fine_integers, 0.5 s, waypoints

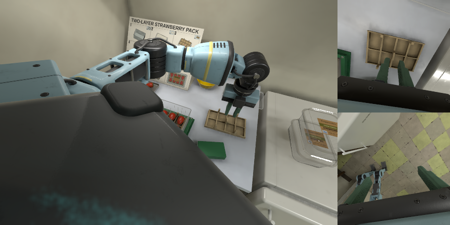R 330 -373 200, 0 0 -100, 0 -100 0, 110. L 555 214 78, 1 0 -100, 53 -85 1, 21. Base. Head 53 50. Camera 124 62 526, 39 52 -76, 80 -60 0
33049,-37323,20001,31414,8,9,11000,55536,21387,7757,30159,8664,105,2112,0,0,0,9279,8656

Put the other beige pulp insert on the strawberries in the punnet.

33048,-37320,20000,31415,8,9,11000,55604,21368,2643,30176,8648,101,2112,-3,2,0,9272,8655
